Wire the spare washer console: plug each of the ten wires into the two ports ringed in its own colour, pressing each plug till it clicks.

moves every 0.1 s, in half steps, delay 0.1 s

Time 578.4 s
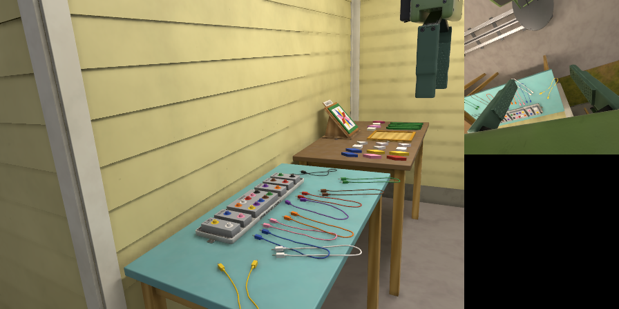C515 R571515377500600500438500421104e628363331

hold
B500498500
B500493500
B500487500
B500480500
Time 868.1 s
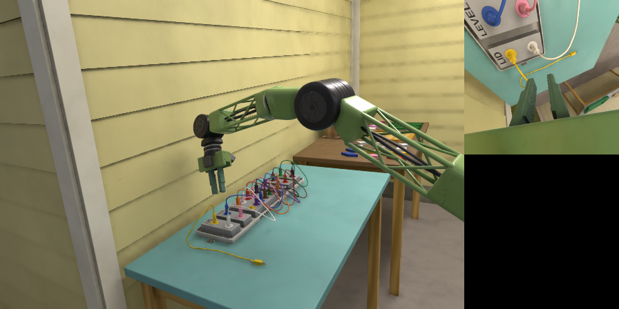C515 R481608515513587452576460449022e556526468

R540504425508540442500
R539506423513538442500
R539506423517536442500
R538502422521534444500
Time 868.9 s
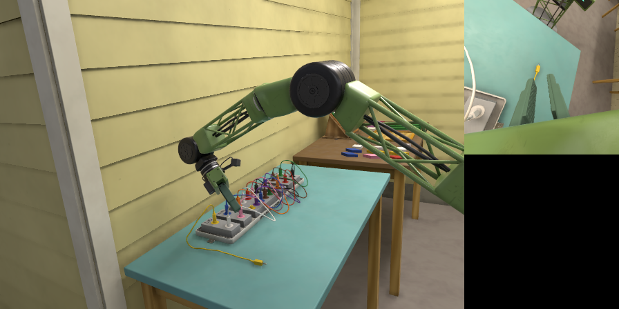C515 R498610482555570455491451413022e548517449

R522552456535524447500
R512564474537522450500
R504566488534520457500
R502562496527514468500
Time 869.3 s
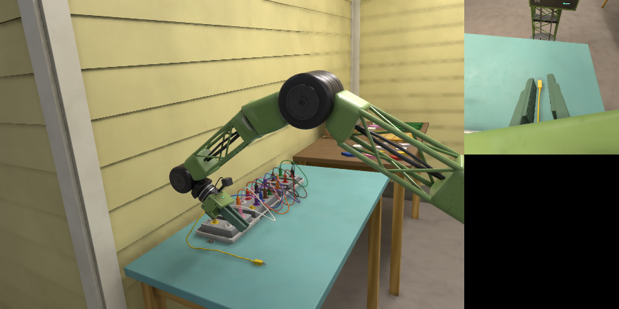C515 R502622473572556460462485409022e539528447

R502556499516508480500
R501542497505504490500
R500522500
hold
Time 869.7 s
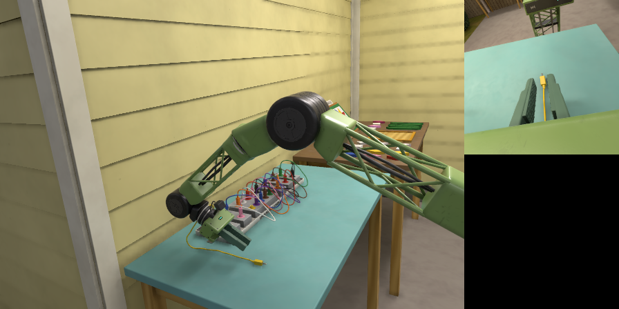C515 R502632473578550461455500410022e534535448

hold
hold
hold
R514514496
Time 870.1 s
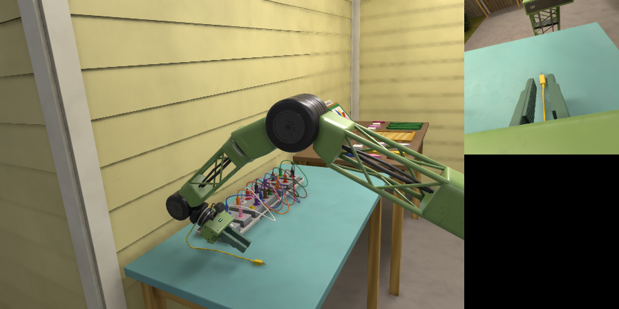C515 R502632473577550461455500410022e534535448

R530528491501500502500
R536534489
R531536490503500501500
R519534493502500499500
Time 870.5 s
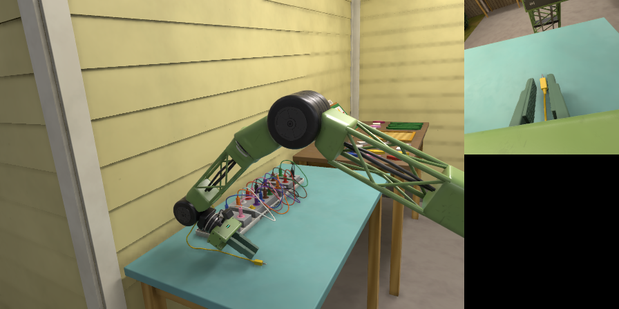C515 R509640471577551462455500411022e536534449

R511526495499500498500
R505516497
hold
hold
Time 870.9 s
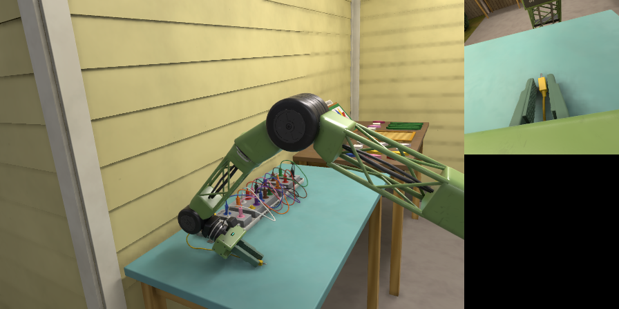C515 R510643470578550461455500411022e535535449

R500500500500500500478
hold
hold
hold
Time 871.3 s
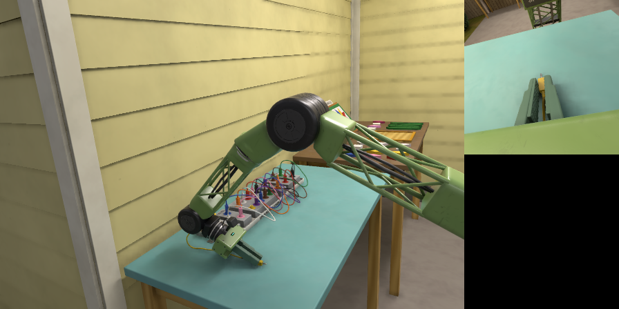C515 R510643470578550461455500411012e535535449

hold
hold
hold
hold
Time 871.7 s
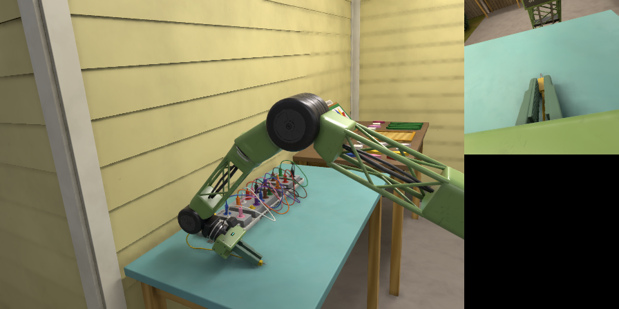C515 R510643470578550461455500411011e535535449

R500470507499500506500
R500440514496498512500
R502420518482488523500
R497420518467476533500
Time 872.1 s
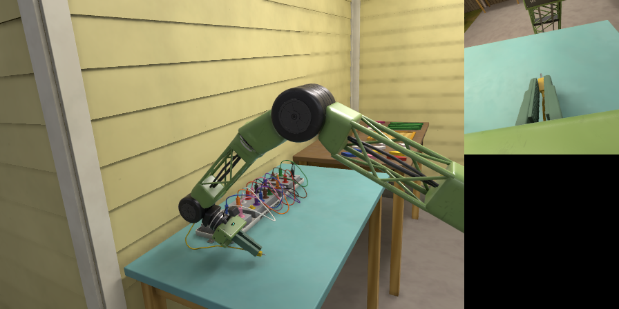C515 R510632472574555461459490409011e540526448

R498420520461470539500
R500422522457466541500
R499428532459464543500
R495434541461464544500
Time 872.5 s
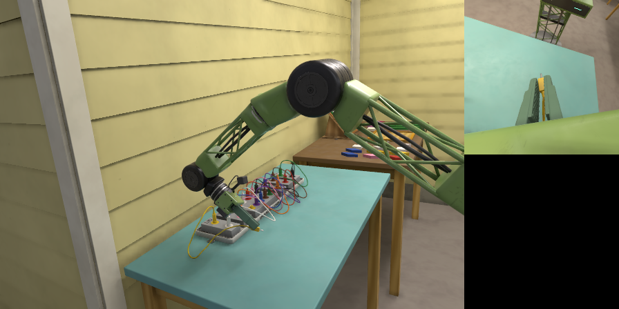C515 R510615478565565460492454411011e550514448

R494450558463464542500
R491468572466464543500
R490484582469462544500
R491492584470460543500
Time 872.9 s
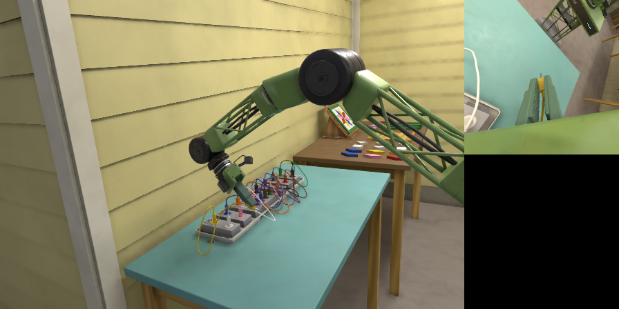C515 R508607493553574458533437429011e557511454

R490498585470458543500
R487500584473456543500
R487496584477454543500
R487496584480454543500
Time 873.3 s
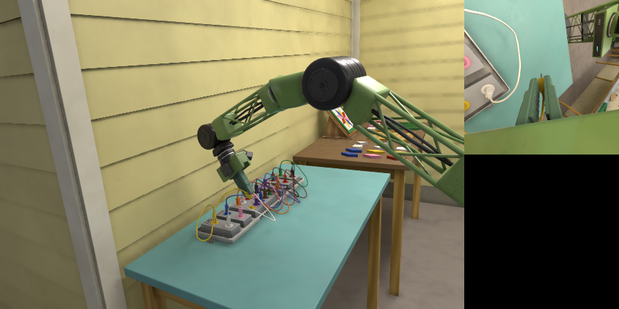C515 R506606511541581458572443460011e560517465

R487498584480452543500
R487498584483450544500
R487496584487450544500
R487496584491448541500
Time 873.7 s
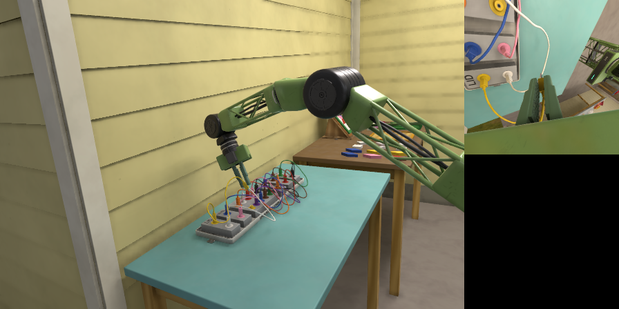C515 R503605530528587460595468498011e563524474

R486500582492446540500
R487510580493448538500
R490538570492454531500
R492570555491462523500
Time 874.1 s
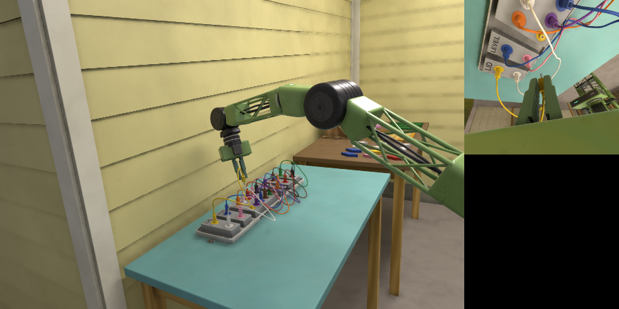C515 R501608547517592464593496536011e565535484

R502588529491480508500
R516584506491496496500
R528562496491502494500
R532542498493502493500
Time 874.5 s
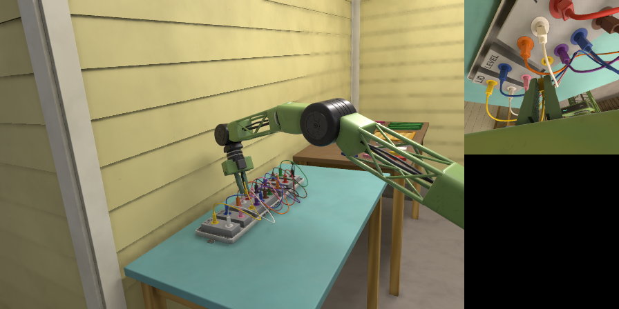C515 R503626551519589459590501543011e564546490

R523518499495502496500
hold
R502498499
hold
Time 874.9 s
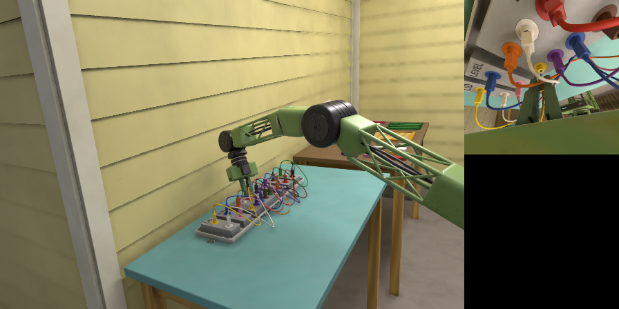C515 R506628551520588457590500543011e565546491

hold
R503502501
R503504501
R503506501
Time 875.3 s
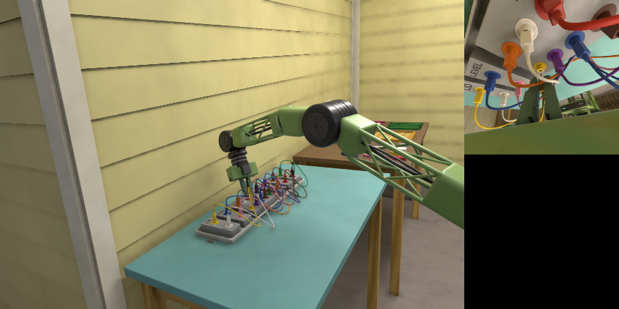C515 R507628551520588457590500543011e565546491

R500508500
R500510500
R500514500
R500514500
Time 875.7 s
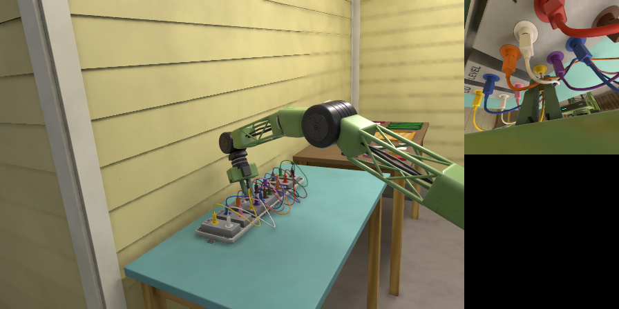C515 R507630551520588457590500543011e565547492

R500514500
hold
hold
hold
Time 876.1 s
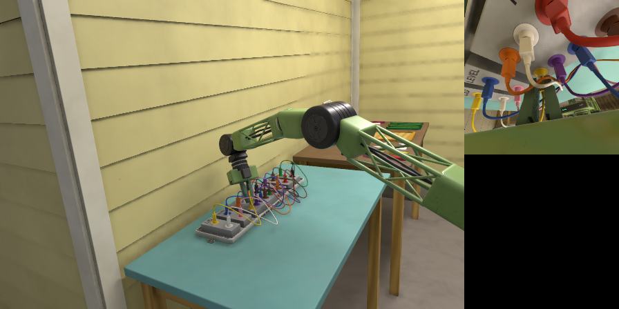C515 R507632551520588457590500543011e565547492

hold
R501506502
R501512502
R500518500
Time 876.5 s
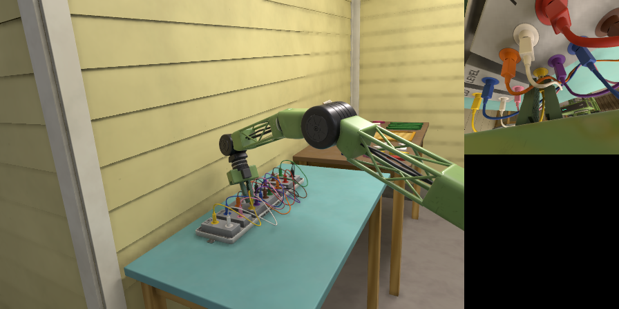C515 R507632551520588456590500543011e565548492

R500520500
R500520500
R501522502
R501528502
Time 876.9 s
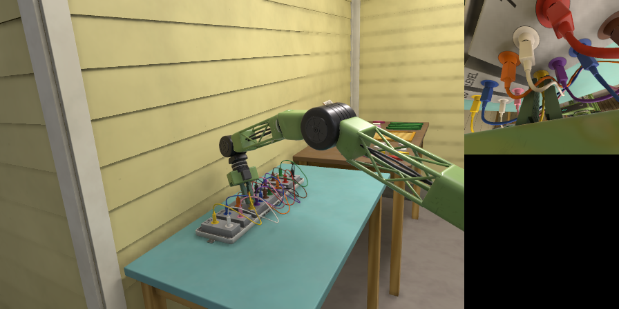C515 R507633551521588456590500543011e564549492

hold
hold
R500512500
R500500500
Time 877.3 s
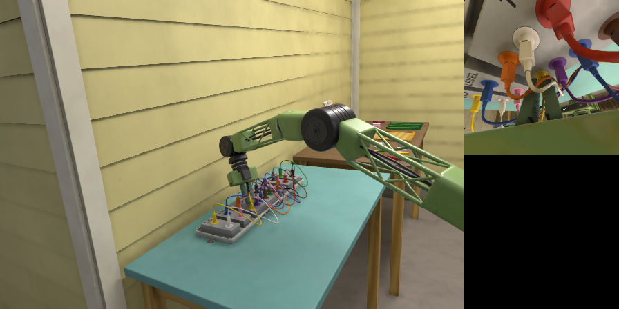C515 R507633551521587456590500543011e564549492

R500496500
hold
hold
hold
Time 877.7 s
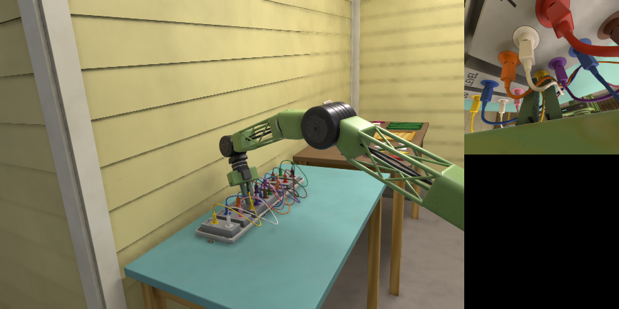C515 R507633551520588457590500543011e565547492

R500500500
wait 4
R500500500500500500510
R500500500500500500507
hold
hold
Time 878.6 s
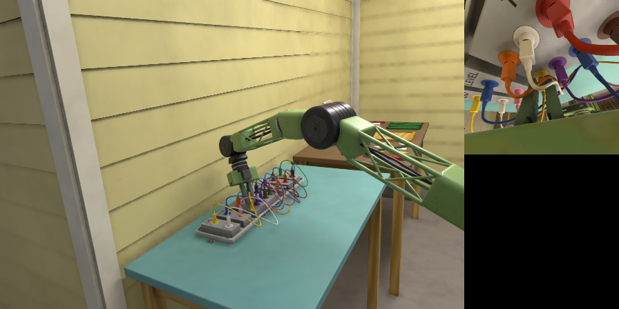C515 R506633551521588457590500543021e564548492

R500488504501500502500
R495456515504500502500
R493422519505500504500
R492398517505500504500
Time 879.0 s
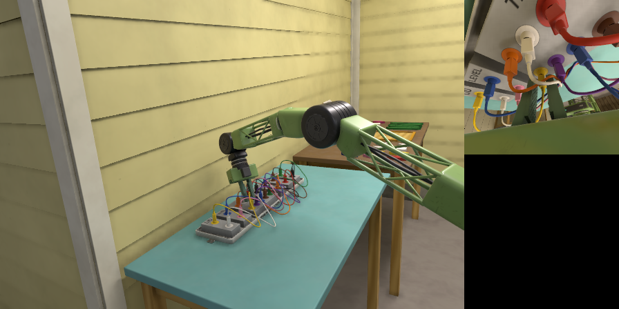C515 R506626553519589459590500543018e565545491

R500388507501500502540
R514396496499500498540
R525416487496500498540
R529436482495500496540
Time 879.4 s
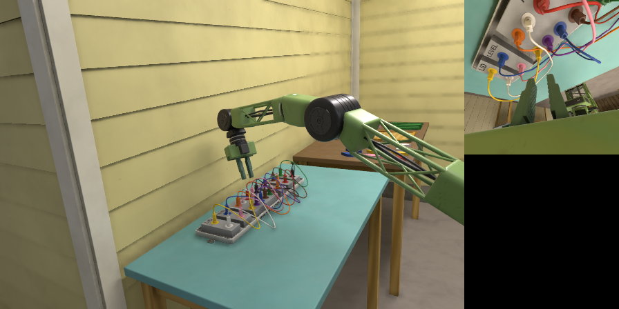C515 R507604553519590460590500543033e569538489

R522462486495500496540
R511484491496500498527
hold
hold
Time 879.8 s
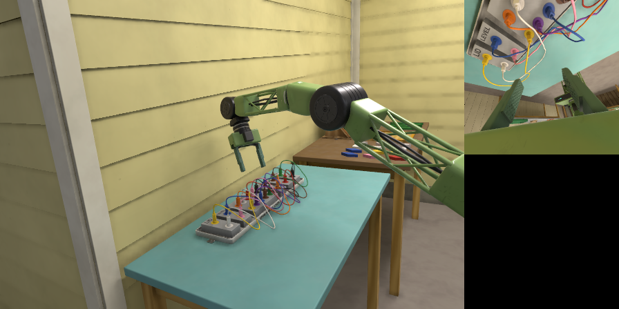C515 R511596551520588457590500543080e570534488

hold
hold
hold
hold
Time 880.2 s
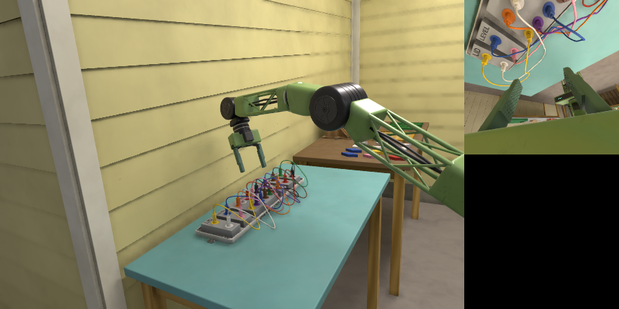C515 R511597551520588457590500543080e570534488

hold
hold
hold
hold
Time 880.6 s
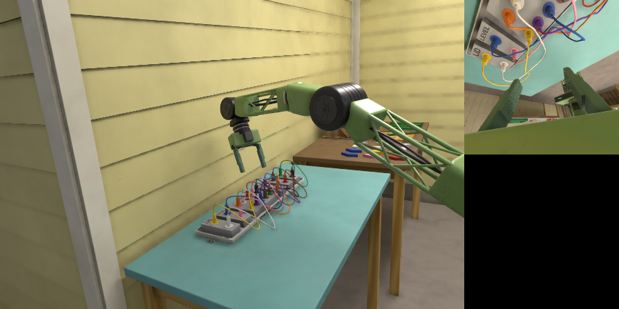C515 R511597551520588457590500543080e570534488

done
